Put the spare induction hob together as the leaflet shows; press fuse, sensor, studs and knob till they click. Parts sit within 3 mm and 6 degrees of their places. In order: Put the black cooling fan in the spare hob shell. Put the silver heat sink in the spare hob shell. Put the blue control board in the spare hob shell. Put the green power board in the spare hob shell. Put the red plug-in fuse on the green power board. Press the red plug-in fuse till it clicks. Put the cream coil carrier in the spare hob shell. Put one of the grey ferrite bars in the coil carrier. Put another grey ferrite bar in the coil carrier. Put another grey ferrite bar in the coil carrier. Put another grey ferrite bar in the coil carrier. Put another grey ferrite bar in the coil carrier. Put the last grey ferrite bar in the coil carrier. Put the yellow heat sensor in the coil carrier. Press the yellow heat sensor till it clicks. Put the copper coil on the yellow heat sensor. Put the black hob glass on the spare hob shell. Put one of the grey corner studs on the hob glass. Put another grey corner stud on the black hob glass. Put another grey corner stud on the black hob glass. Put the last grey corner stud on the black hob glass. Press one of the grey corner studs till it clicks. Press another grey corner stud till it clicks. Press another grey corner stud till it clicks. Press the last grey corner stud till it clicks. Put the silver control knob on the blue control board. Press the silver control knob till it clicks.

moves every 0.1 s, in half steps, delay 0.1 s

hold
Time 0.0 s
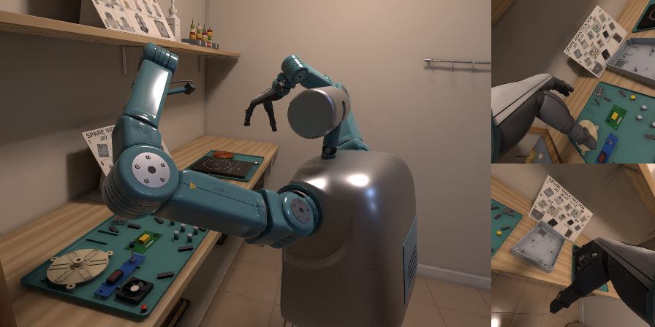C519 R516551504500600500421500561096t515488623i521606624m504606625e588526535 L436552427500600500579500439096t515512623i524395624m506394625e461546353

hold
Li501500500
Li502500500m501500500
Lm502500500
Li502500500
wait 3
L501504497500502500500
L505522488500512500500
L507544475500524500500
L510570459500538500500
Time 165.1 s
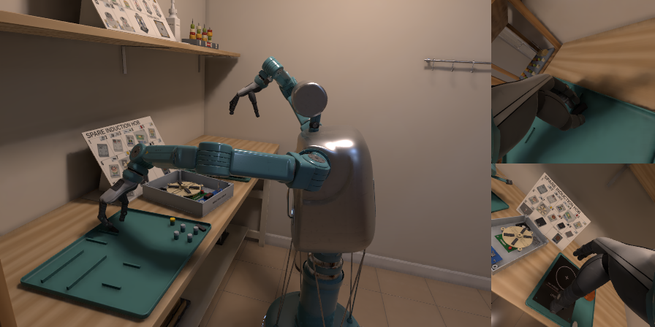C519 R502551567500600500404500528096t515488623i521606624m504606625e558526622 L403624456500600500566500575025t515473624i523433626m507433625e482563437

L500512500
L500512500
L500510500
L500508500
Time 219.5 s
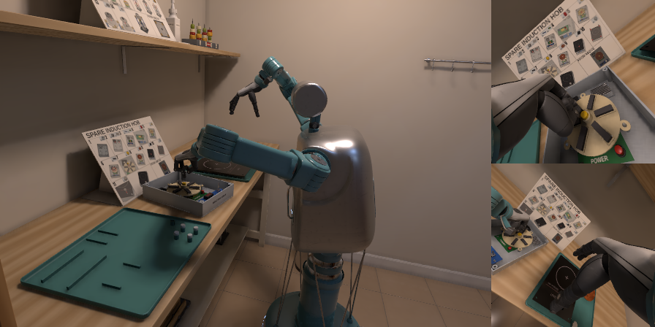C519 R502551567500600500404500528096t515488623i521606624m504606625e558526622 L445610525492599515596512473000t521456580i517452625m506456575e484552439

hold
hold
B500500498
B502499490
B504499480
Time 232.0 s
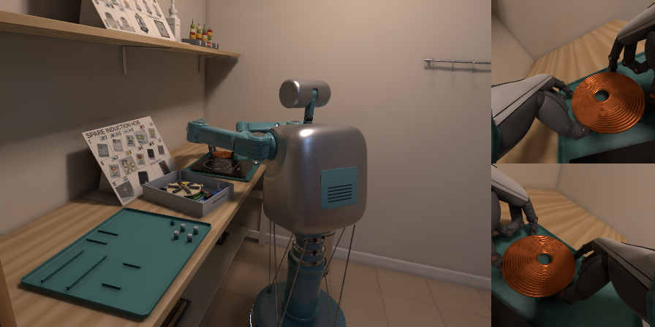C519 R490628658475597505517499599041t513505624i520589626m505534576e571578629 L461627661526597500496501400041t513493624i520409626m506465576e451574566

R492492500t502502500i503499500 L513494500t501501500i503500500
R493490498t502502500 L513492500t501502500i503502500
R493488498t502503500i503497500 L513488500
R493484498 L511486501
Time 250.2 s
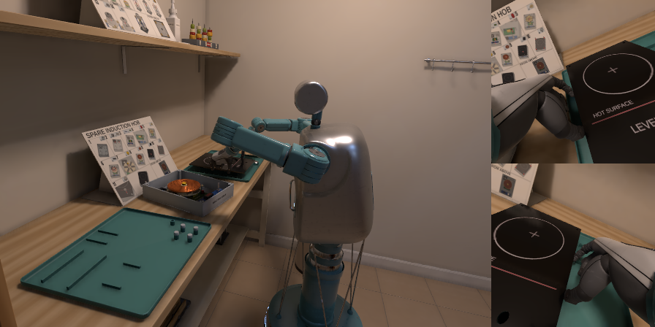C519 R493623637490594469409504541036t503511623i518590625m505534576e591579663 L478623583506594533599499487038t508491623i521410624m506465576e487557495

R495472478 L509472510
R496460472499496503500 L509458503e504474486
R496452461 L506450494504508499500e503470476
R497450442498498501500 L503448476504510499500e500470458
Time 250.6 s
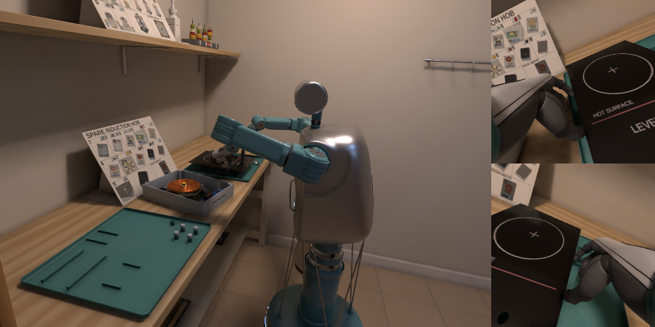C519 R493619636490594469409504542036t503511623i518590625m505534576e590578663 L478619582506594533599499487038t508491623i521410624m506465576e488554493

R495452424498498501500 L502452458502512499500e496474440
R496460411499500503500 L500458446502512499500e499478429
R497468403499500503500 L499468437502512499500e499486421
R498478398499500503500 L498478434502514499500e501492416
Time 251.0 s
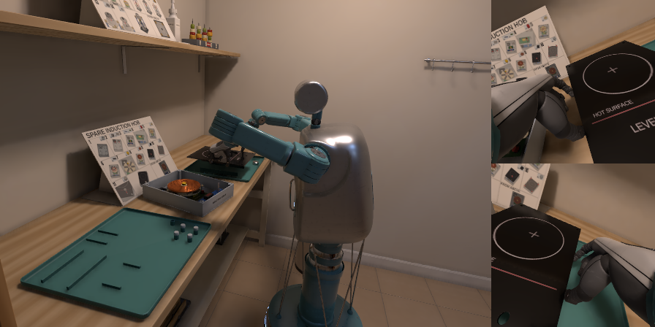C519 R493610623489594469411504545036t503511623i518590625m505534576e582575663 L476610569507594533599498484038t508490623i521410624m506465576e487548476

R496486399498500501500 L496486432502514499500e504498411
R496490399499500503500 L498490432504514499500e509502415
R498494398499500503500 L500492431502512499500
R500496398499500503500 L500494431502514499500
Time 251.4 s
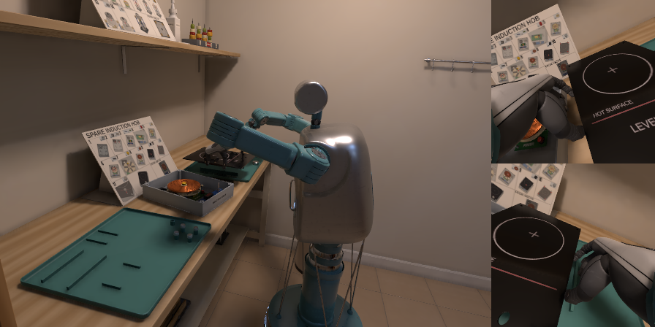C519 R492608605488595470413504549036t503511623i518590625m505534576e569574659 L473608552509594533598498479038t508490623i521410624m506465576e489548457

R498496398497500503500e420488464 L498496432502514499500
R497496396497502503500 L498496432503514501500
R498494398499502503500 L500494433503514501500
R498494398499500503500 L500494433502514499500e538518421
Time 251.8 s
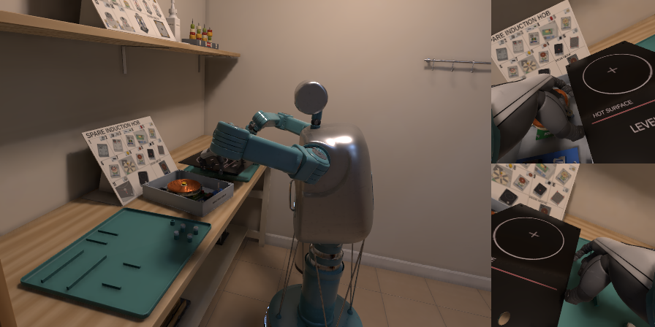C519 R492608589487594470415505552036t502512623i518590625m505534576e557572654 L471608537510594532597498475038t507490623i521410624m506465576e493552442

R498496398499500503500 L498496434502514499500e543518428
R498496398499500503500 L500496433503514501500
R496496401499500503500e428486422 L500496433502514499500
R496494405497500503500e438484423 L499496437502512499500
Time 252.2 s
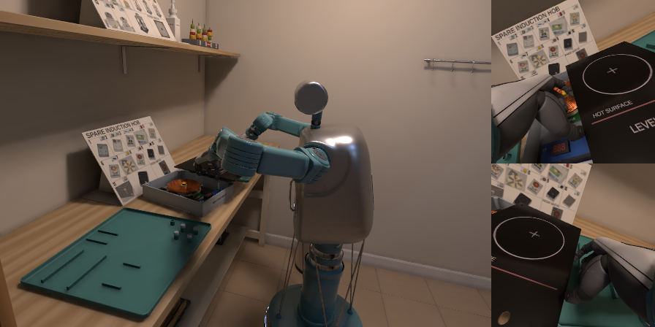C519 R493608571486595471417505556036t502512623i517590625m505534576e540571641 L469608520512594532596498471038t507490623i521410624m506465576e502557425

R498494413497500503500 L502496445503512501500
R498496427497500503500 L504498459502512499500
R496496440e473480448 L504496472
R496496453499498503500e482474462 L505496484500510500500
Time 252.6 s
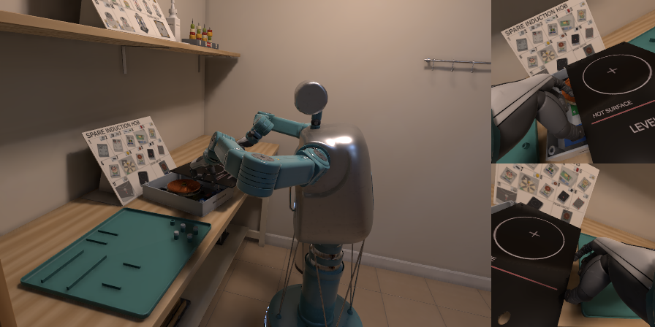C519 R492608555484595471420505559036t502512623i517590625m505534576e528567624 L467608505514594532594497467038t507490623i521410624m506465576e513564413

R496494466e489476472 L508496493
R496494474e494484481 L509498501
R496494480 L509498508
hold
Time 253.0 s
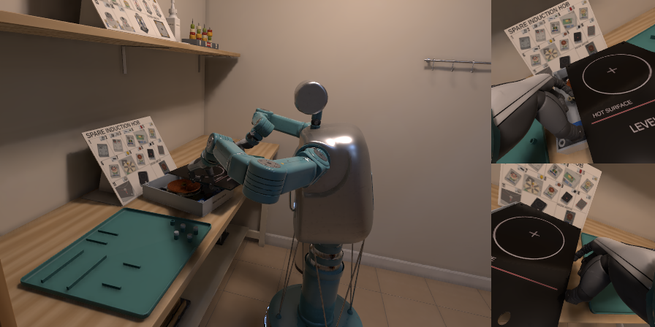C519 R492608550484595472420505560035t502512623i517590625m505534576e527564621 L466607501514594531594497466038t507490623i521410624m506465576e515565411

R495496485
hold
hold
hold
R486496483 L501496510
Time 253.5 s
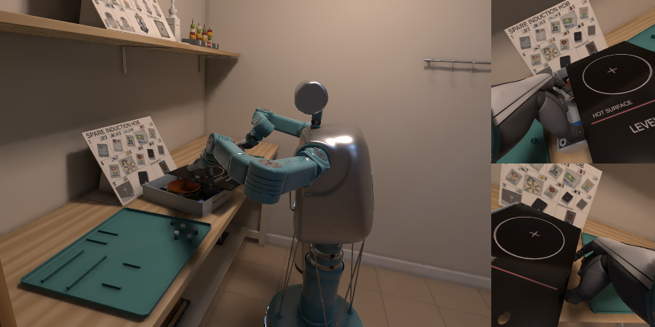C519 R492608550484595472420505560035t502512622i517591625m505534576e527564621 L466608501514594531594497466038t507490623i521410624m506465576e515565411

R475496480 L490496507
R463496476 L478498503
R454494472 L468498499
R442494470 L455498497
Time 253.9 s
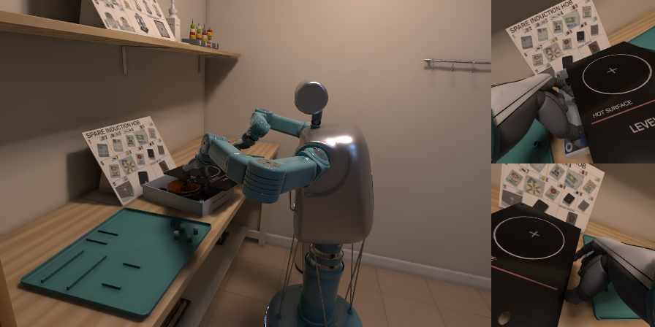C519 R487608549485595472420505560035t502512622i517590625m505534576e526564619 L461608499514594531594497466038t507490623i521410624m506465576e514565412

R434496468 L446496496503508501500
R433498466 L446498496
R440498468 L453500496
R454504472 L466508500t504503502i504502501
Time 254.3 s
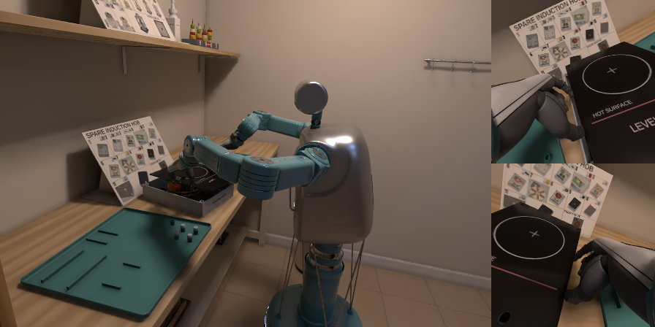C519 R475608545485595472420505560035t502512622i517590625m505534576e523565614 L448608495514594531594497465038t507490623i521410624m506465576e511565414

R468512477 L481514506t502502502
R482514483 L493516511t501503502
R491510484e497502490 L502510514t501503501i505503500
R495504485e498498492 L507504515t501505500
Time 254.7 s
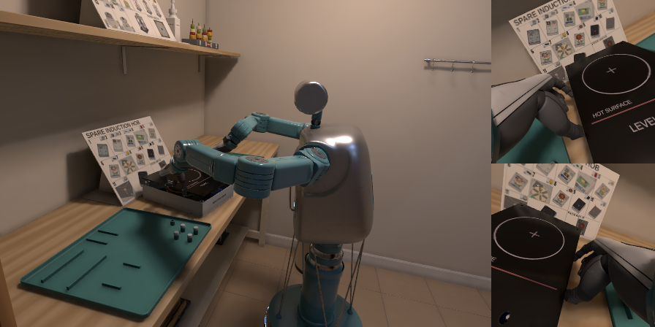C519 R469612543484595472420505560035t502512623i517590625m505534576e522568610 L443612493514594531594497465039t506491625i519409624m506465576e509565416

R498500486 L509502514t501505499i504502500e496494501
R496504487 L509506514
R496508489 L509506514
R498508488 L508508512
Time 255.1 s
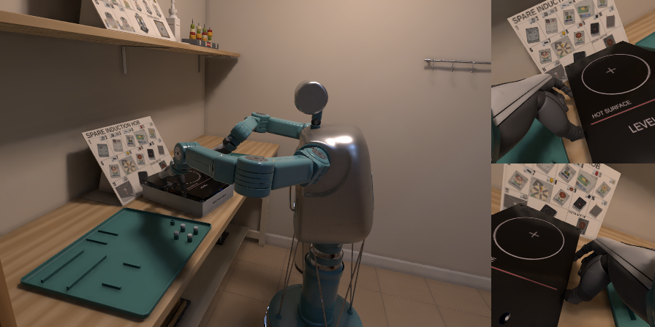C519 R469613543484595472420505560035t502512623i518590625m505534576e522568610 L443614493514594531594497465041t505493624i518409624m506465576e509565416

R499506490499498503500 L506508513
R497504490 L505506511502504499500
R498504492 L503504510502502499500
R498506494t506495501 L502504508
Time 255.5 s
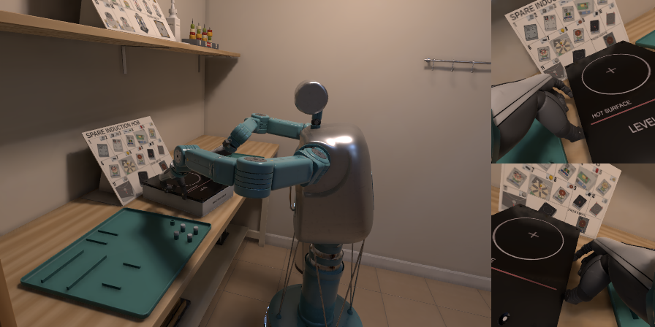C519 R469615543484595472421505561036t503511623i518590625m505534576e522569610 L443615493514594531594497465041t505493624i518409624m506465576e508566416

R498508494499498503500t505494501 L502502508
R498510494 L502502506503502501500t507503500
R500510494t504495501 L500504506t505503500
R502512493t505497501i503498500 L499504504t504502500
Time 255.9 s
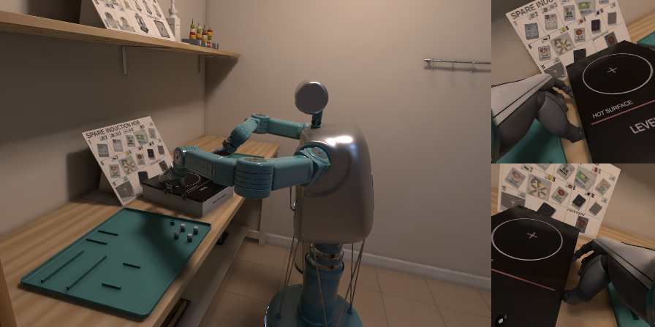C519 R469615544483594471421505561037t505509623i520588625m505534576e522569611 L442616493514594532594498466042t506495623i520410624m506465576e508566416

R502514493501500502500i503498500 L501504504500502500500t504501500
R503514497t504497501 L500504500t504500500i503501500
R504512501i503498500 L498504494t503499500i503501500
R508512504 L495502489
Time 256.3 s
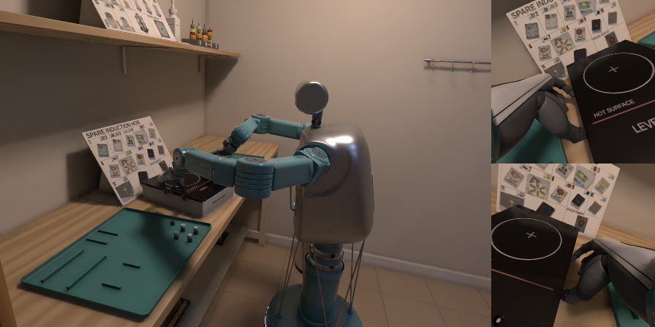C519 R469615545483594470421505561037t508508624i523587625m505534576e522570612 L441617493514594532594498465042t509495623i523411624m506465576e508566416

R509508510t503498500 L493498485t507501500
R509500510t504497500i501498500 L494490487t506501500
R504488507t504497500 L495480491t506501500
R501472504t505498500 L497470497
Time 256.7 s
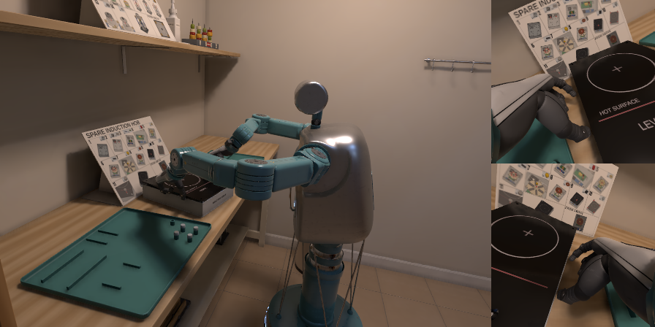C519 R470614547483594471421504561039t513506624i524585625m505534576e523570614 L440615490514594532594498465042t516496623i524412624m506465576e509566416

R501466502 L499466498
R500470500e502478499 L500470500
R500478500t500500501e502480499 L500478500
R500488500t499500500 L500486500
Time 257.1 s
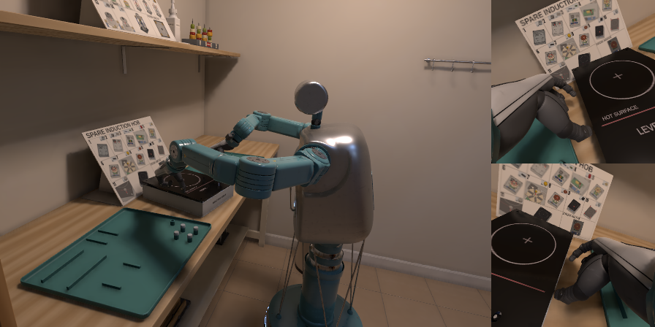C519 R471609547483594471421504561039t516505624i525584625m505534576e523566614 L440609490514594532594498465042t517496623i524412624m506465576e509565416

R500494500
R500498500
hold
hold
R496508501501492502500 L499506504501508502500
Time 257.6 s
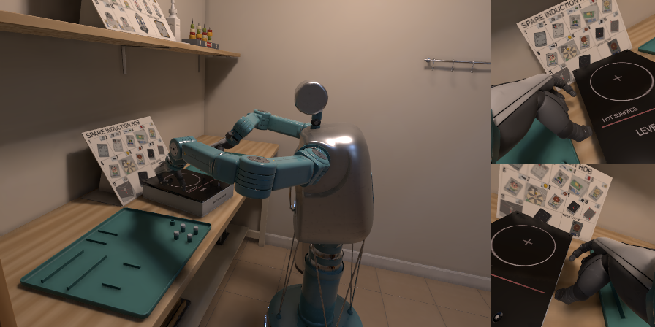C519 R471607547483594471421504561039t515505624i525584625m505534576e524565614 L440608490514594532594498465042t517496623i524412624m506465576e509565416

R492516500501488504500 L498510507501514502500
R494520502501492504500 L497514505501512502500
R498520501 L501514502
R500518500 L500514500e498496501
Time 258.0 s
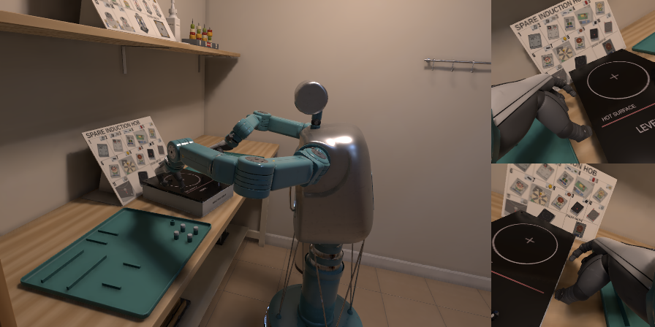C519 R470611547482594471417502556039t515505624i525584625m505534576e524567616 L440610491515594531591499458042t517496623i524412624m506465576e508566416

R500516500 L500514500
R500516500 L500514500
R500514500 L500516500
R500512500 L500512500
